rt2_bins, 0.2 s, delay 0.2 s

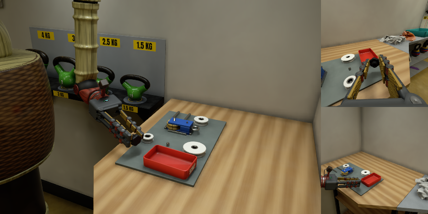R 199 -439 917, -22 -94 -25, -97 23 0, 31. Base. Camera -324 -907 1303, 75 53 -39, 59 -81 2

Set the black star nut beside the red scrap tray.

0 128 128 123 128 128 128 253 128 128 128
